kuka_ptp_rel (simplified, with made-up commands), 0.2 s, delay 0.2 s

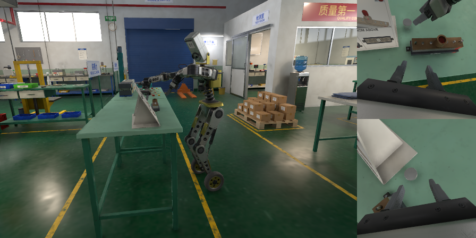R joints 81 22 -86 68 -94 54 -6, 616 -37 87, 34 42 -84, 78 -63 0, 64. L joints 101 37 -100 133 -120 70 76, 401 48 154, 51 -26 -82, -45 -89 0, 50. Torso joints 417. Base. Camera 883 1827 424, -30 -92 -26, -95 31 -2

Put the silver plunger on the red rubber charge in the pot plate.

R: PTP_REL {A1 -0.45, A2 -2.84, A3 0.68, A4 -4.37, A5 1.16, A6 0.04, A7 -3.87}
L: PTP_REL {A1 0.00, A2 -0.05, A3 0.01, A4 -0.02, A5 0.01, A6 0.02, A7 0.02}
